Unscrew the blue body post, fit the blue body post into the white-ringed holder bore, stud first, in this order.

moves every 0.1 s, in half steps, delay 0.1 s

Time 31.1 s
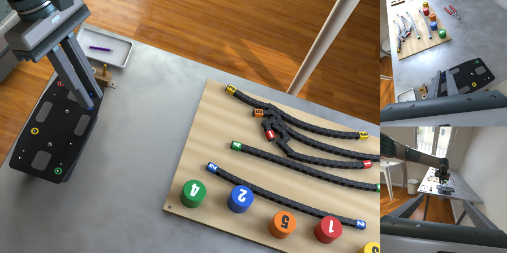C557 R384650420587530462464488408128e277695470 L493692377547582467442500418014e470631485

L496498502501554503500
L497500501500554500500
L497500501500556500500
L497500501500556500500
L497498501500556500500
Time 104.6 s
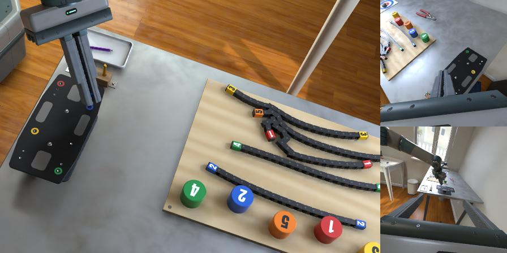C557 R384650420587530462464488408128e277696469 L492692377536582456423500436004e479618490

L500494504498446499500
L500492504498446499500
L500492504498446499500
L500492504498446499500
L500490504498454499500
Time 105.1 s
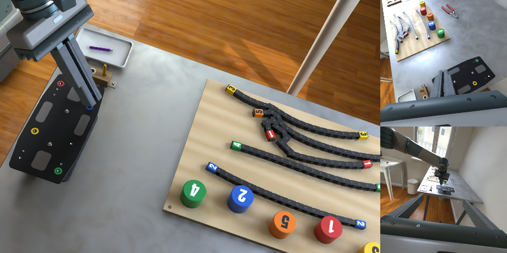C557 R384650420587530462464488408128e277696469 L493692378550582473451501413004e466619480

L500490504498462499500
L498490503497476501500
hold
L498490503
hold
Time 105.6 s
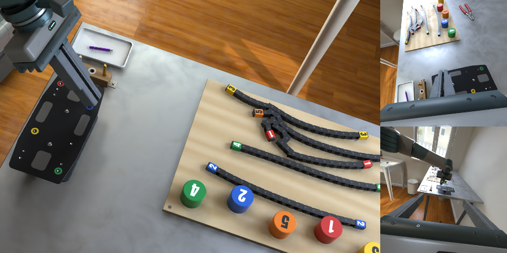C557 R384650420587530462464488408128e277696469 L493692378554582482467500405004e457620475

hold
L499490502498510499511
L499490502498520499500
L498496503500534500500
L498504503500544500500e565488536
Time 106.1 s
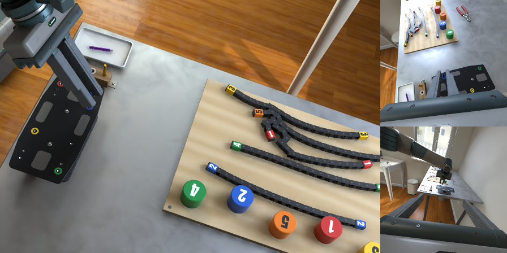C557 R383650420587530462464488408128e277696469 L493691378552582475457500410015e462619477

L499504502500550500500
L497502501500552500500
L496500502500554500500
L496500502500554500500
L496500502500556500500
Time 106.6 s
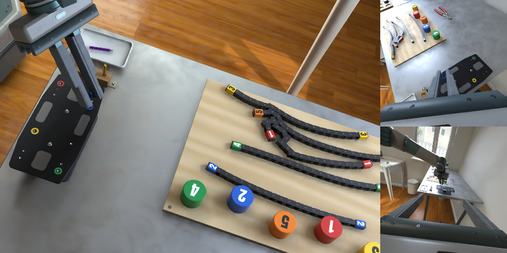C557 R384650420587530462464488408128e277696470 L492691377542582460431500428015e476617487

L496500502501556503500
L497498501501554503500
L497498501499554502500
L496496500500554500500
L496498502500556500500
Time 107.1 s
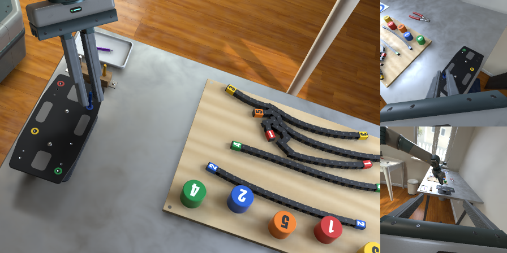C557 R384650420587530462464488408128e277696470 L492692377522582448408500461015e485617495

L496496502500556500500
L496498502499554502500
L496498502499554502500
L496498502499554502500
L494498501498556499500
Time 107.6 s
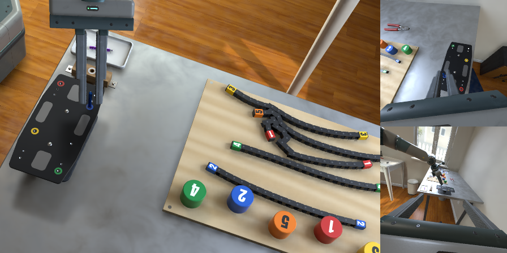C557 R384650420587530462464488408128e277696470 L491692377503582443400500494015e489620500

L496498502498556499500
L494498501498556499500
L496496502500554500500
L493498503500548500500
L493498503500538500485
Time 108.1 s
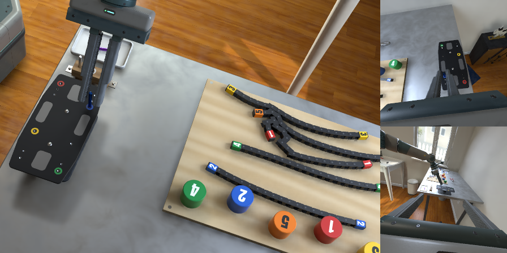C557 R384650420587530462464488408128e277696470 L491692377483582446405500530015e485625497

L495498504498516499500
L498498503498494499500
L501498503498472499500
L501498503500458500500
L502498501500450500500
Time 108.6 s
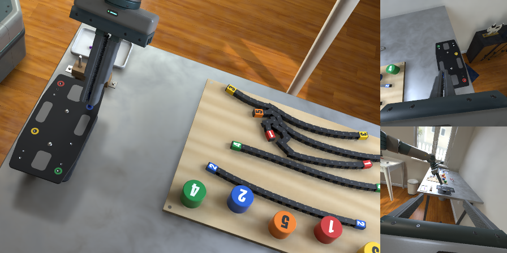C557 R384650420587530462464488408128e277696470 L491692377485582445404500527004e486625498

L502498501500448500500
L501498503500446500500
L501498503499446502500
L501498503499446502500
L501498503499446502500
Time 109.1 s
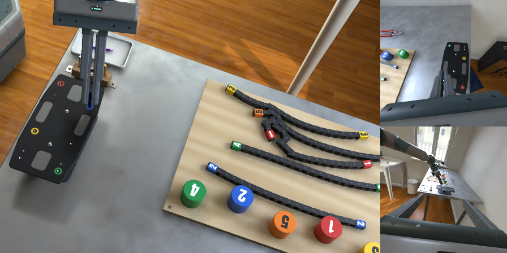C557 R384650420587530462464488408128e277696470 L492692377506582443400500490004e489619499

L501498503499446502500
L501498503500446500500
L501496503499446502500
L501496503499446502500
L501496503499446502500e457494456
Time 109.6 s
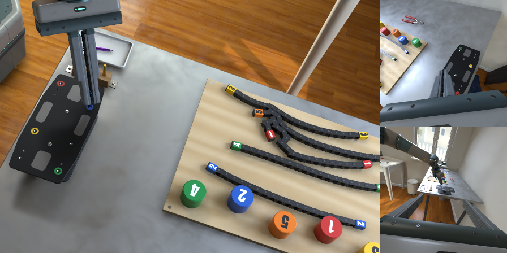C557 R384650420587530462464488408128e277696470 L492692377528582450412500452004e484617495

L501496503500446500500
L501496503500446500500
L500494504500446500500
L500494504497446501500
L500494504497446501500
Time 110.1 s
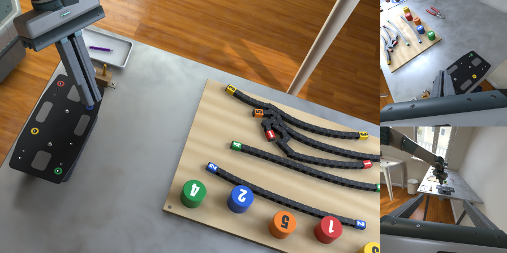C557 R384650420587530462464488408128e277696469 L492692377543582462433501426004e475616486

L500492504498446499500
L500492504498446499500
L500492504498454499500
L500492504498462499500
L498492503498476499500
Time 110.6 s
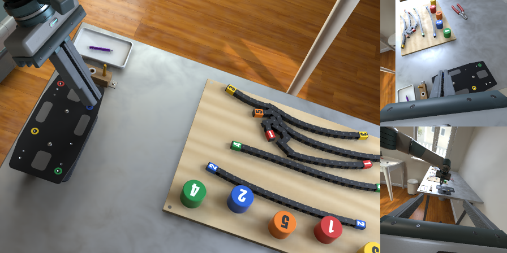C557 R384650420587530462464488408128e277696469 L493692378553582479462501407004e460619476

hold
hold
hold
hold
L499492502498510499511
L499492502498520499500
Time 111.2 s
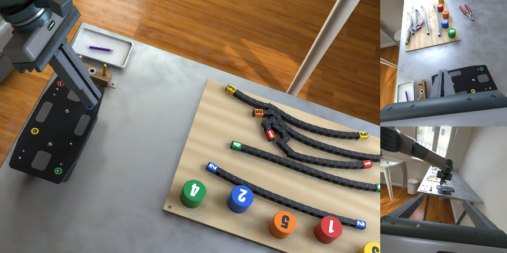C557 R384650420587530462464488408128e277696469 L493692378554582481467501406006e457619475

L499492502497534501500
L500500504500544500500
L499502502502550501500
L496502502502552501500
L496500502501554503500
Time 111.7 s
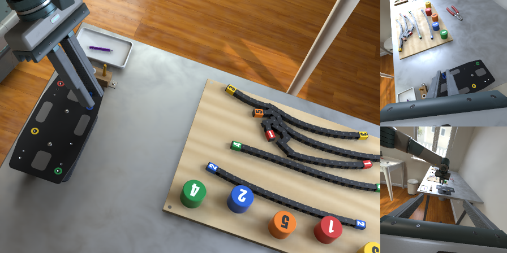C557 R384650420587530462464488408128e277696469 L493691377548582469445501416015e470617483

L496500502499554502500
L497498501499554502500
L497500501500554500500
L497500501500556500500
L496500502500556500500e537504535
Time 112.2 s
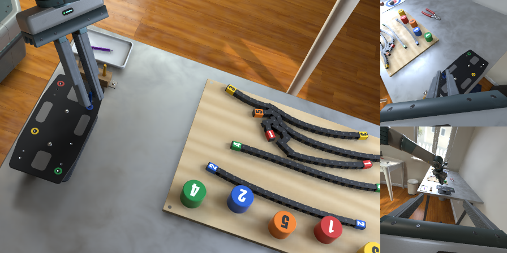C557 R384650420587530462464488408128e277696469 L492691377534582454419500442015e482616492

L496498502499556502500
L496496502499554502500
L496496502499554502500
L496498502500554500500
L496498502500554500500
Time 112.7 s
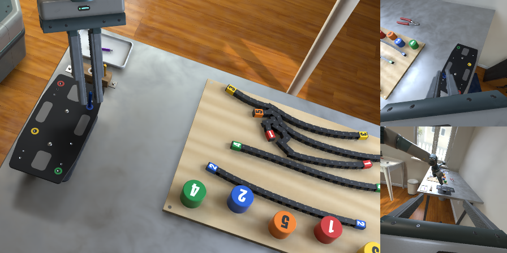C557 R384650420587530462464488408128e277696469 L492692377512582444402500479015e488618498

L494498501500556500500
L494498501499556502500
L496498502499556502500
L496498502497554501500
L496498502498554499500
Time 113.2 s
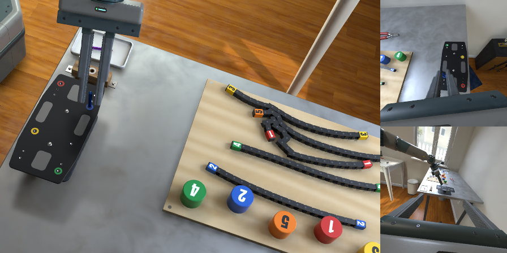C557 R384650420587530462464488408128e277696469 L491692377492582444401499512015e488623499

L494498501498548499500
L493498503500538500485
L496498502500516500500
L496496502500494500500
L501496503498472499500
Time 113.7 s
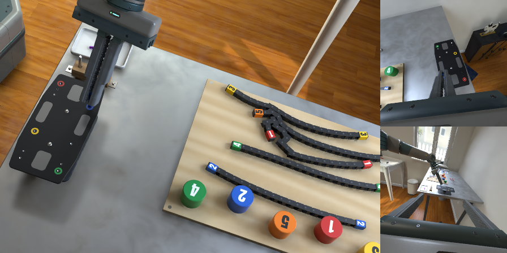C557 R384650420587530462464488408128e277696469 L491692377479582447407499536004e484626495

L501496503498458499500
L501496503498450499500
L501496503500448500500
L501496503500448500500
L501496503500446500500
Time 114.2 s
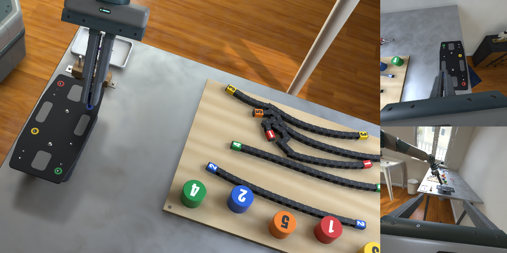C557 R384650420587530462464488408128e277696469 L491692377495582443400500509004e489621500

L501496503499446502500
L501496503499446502500
L501496503499446502500
L501496503499446502500e470480465
L501496503500446500500
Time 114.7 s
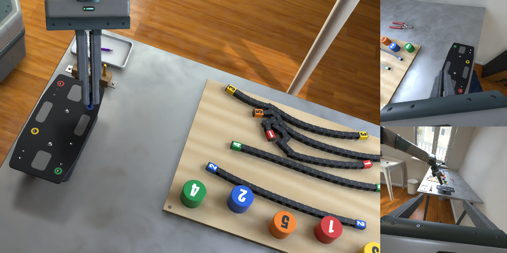C557 R384650420587530462464488408128e277696469 L492692377516582445404500472004e487616497

L501494503500446500500
L502494504500446500500
L502494504499446502500
L501494506497446501500
L500494504498446499500
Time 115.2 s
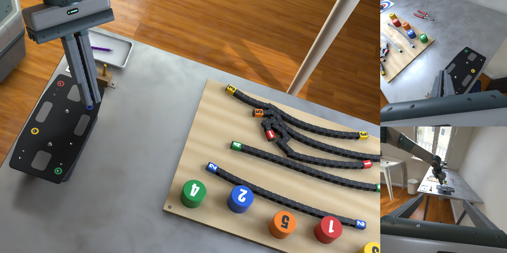C557 R384650420587530462464488408128e277696469 L492692377536582456423500437004e479614489

L500492504498444499500
L500492504498444499500
L500492504498446499500
L500490504498448499500
L500490504498454499500
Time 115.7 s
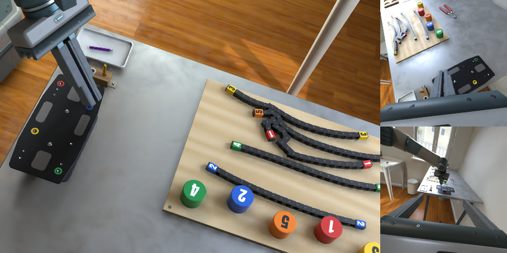C557 R384650420587530462464488408128e277696469 L493692378549582471448501414004e466616479

L500490504498462499500
L498490503498476499500
hold
L498490503
hold
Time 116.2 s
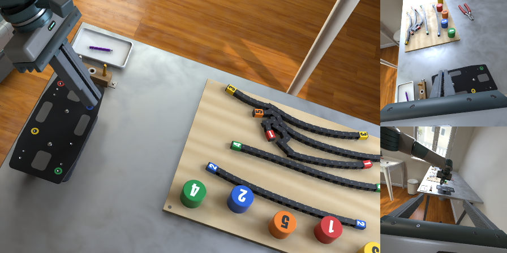C557 R384650420587530462464488408128e277696469 L493692378554582482467501406004e456618474

L498490503498500499500
hold
L498490503498502499511
L499490502498508499500
L497490501498518499500
L498502503500532500500
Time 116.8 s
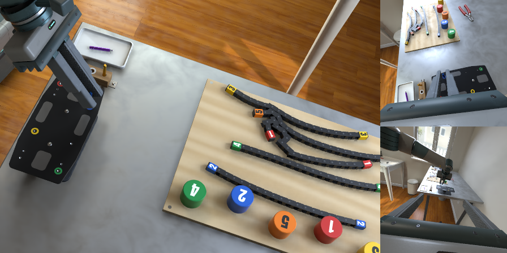C557 R383650420587530462464488408128e277696469 L493690377554582480465500406015e459617475

L499504502500544500500
L499502502500552500500
L498500503500554500500
L496498502499554502500
L496498502499554502500
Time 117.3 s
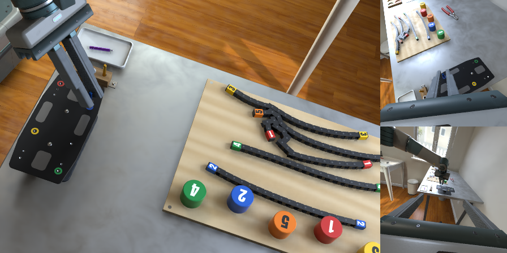C557 R384650420587530462464488408128e277696469 L493691377545582463436500423015e473615485

L497500501501554503500
L497500501502556501500
L497500501500556500500
L494498501500556500500
L496498502499554502500
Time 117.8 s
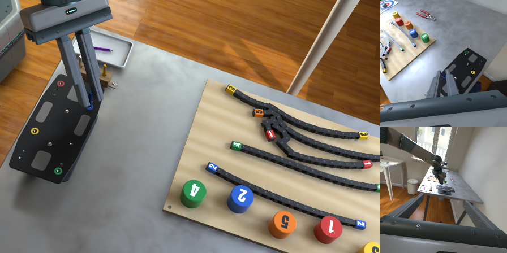C557 R384650420587530462464488408128e277696469 L492692377530582451414500448015e483615493

L496496502499554502500
L496498502499554502500
L496498502500554500500
L496498502500554500500
L496498502498556499500
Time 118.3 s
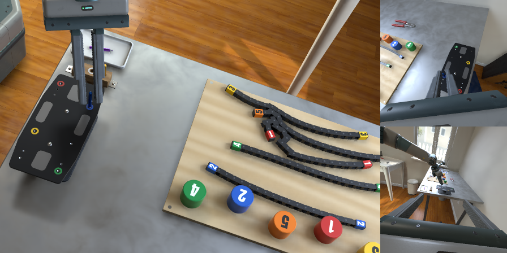C557 R384650420587530462464488408128e277696469 L492692377510582444402500483015e488618499

L494496501497556501500
L496498502500556500500
L496498502500554500500
L494498501500554500500
L493498503498548499500
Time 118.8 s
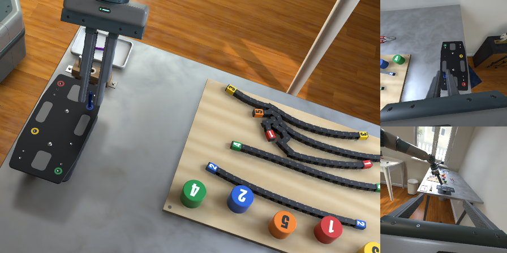C557 R384650420587530462464488408128e277696469 L491692377489582444402500519015e487623498

L493498503498538499485
L496498502498516499500
L496496502500494500500
L499496502500472500500
L502496501500458500500
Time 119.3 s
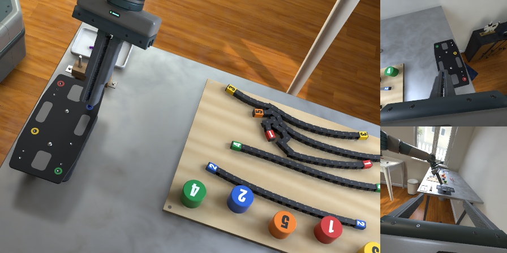C557 R384650420587530462464488408128e277696469 L491692377480582446406500534004e485625496

L502496501498450499500
L502496501498448499500
L502496501497448501500e507468500
L502496501499446502500
L502496501499446502500
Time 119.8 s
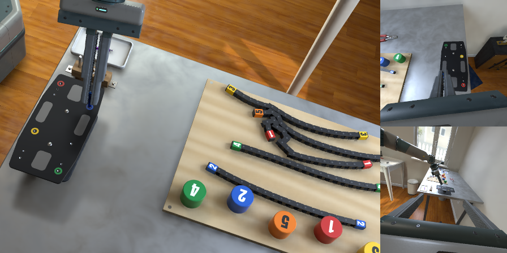C557 R384650420587530462464488408128e277696469 L491692377499582443400500502004e489619499

L501496503499446502500
L501496503500446500500
L501496503498446499500
L501496503500446500500
L501496503497446501500
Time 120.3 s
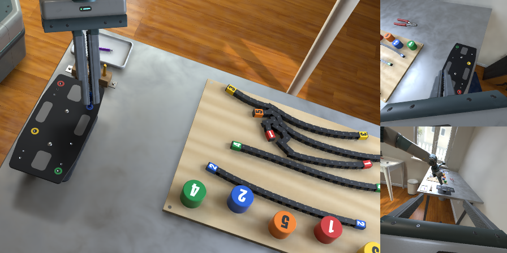C557 R384650420587530462464488408128e277696469 L492692377520582447406501465004e485614495

L502494504499446502500
L502494504497446501500
L502494504500444500500
L501494503498444499500
L501492503498444499500
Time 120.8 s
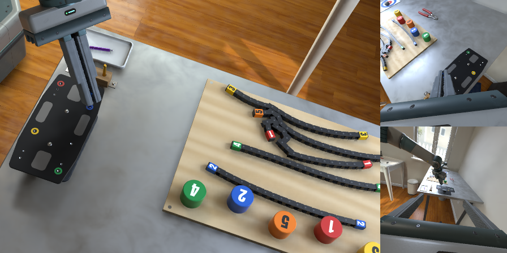C557 R384650420587530462464488408128e277696469 L492692377538582458425500434004e476614487

L501492503498446499500
L500492504498446499500
L500490504498448499500
L500490504497454498500
L500490504498462499500
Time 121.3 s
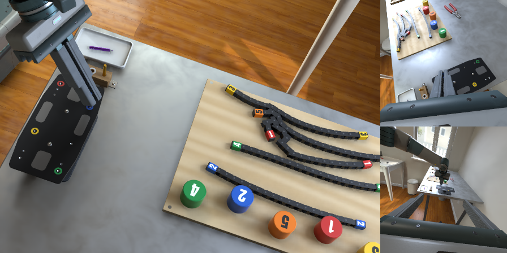C557 R384650420587530462464488408128e277696469 L493692378551582475455501411004e462617477

L500490504498476499500
hold
hold
hold
L499490502498500499500
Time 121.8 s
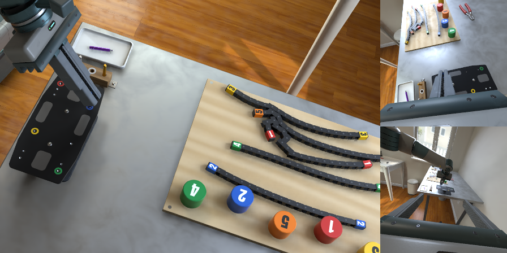C557 R384650420587530462464488408128e277696469 L493692378554583482467501406004e456618474

hold
hold
L499490502498510499511
L499490502498520499500
L498496503498534499500
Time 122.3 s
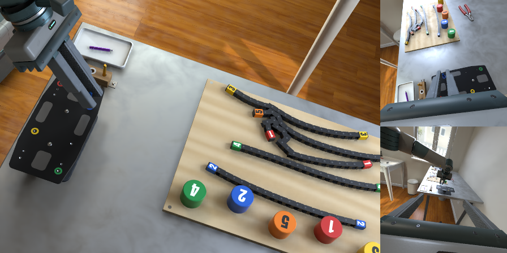C557 R383650420587530462464488408128e277696469 L493691378553582480464500407015e459617475

L498504503498544499500
L499502502500550500500
L497500501500554500500e567488544
L497498501500554500500
L496500502500556500500
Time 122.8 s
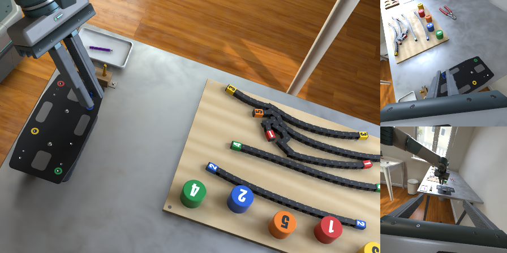C557 R384650420587530462464488408128e277696469 L493691377545582464436500423015e473614484

L496500502501556503500
L496500502501556503500
L497498501499554502500
L494498501499554502500
L496498500500554500500
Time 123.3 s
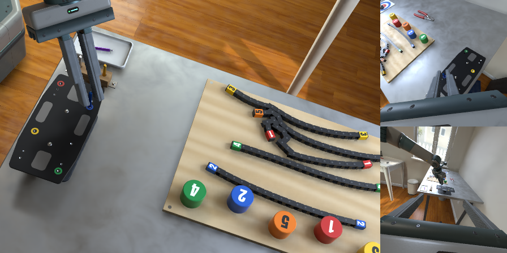C557 R384650420587530462464488408128e277696469 L492691377528582450413500451015e483614493

L494498501500554500500
L496498502500554500500
L496498502499554502500
L496498502499556502500
L496498502499556502500
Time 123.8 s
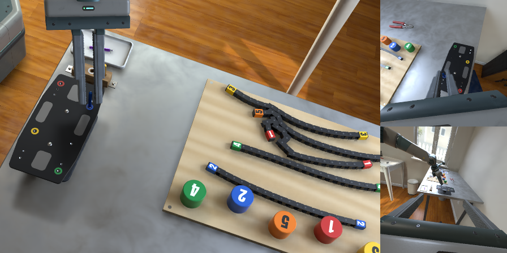C557 R384650420587530462464488408128e277696469 L492692377508582444401500486015e488617499

L494498501498556499500
L496496502498556499500
L496498502498554499500
L496496502500554500500
L493498503500548500500
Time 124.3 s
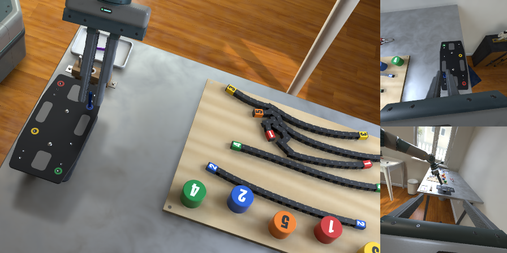C557 R384650420587530462464488408128e277696469 L492692377487582445403500523015e487623498

L494496501500538500485
L495498504500516500500
L496498502498494499500
L501498503498472499500
L501498503498458499500
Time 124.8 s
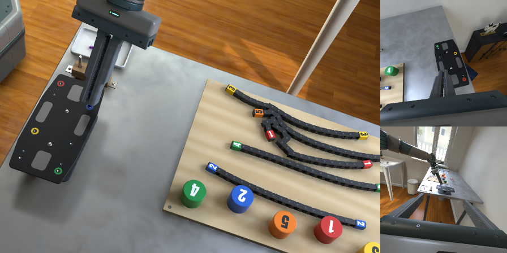C557 R384650420587530462464488408128e277696469 L491692377481582446405500532004e485624496

L502498501500450500500
L502498501500448500500
L502496501500448500500e503464499
L501496503499446502500
L501496503499446502500
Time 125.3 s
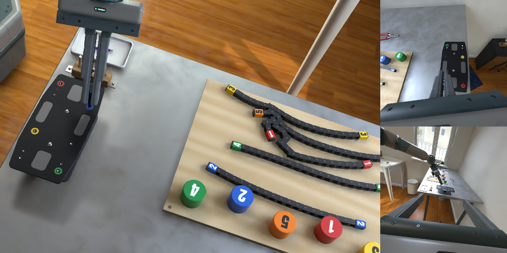C557 R384650420587530462464488408128e277696469 L491692377502582443400500498004e489618499

L501496503499446502500
L501496503500446500500
L501496503500446500500
L501496503500446500500
L502496504497446501500
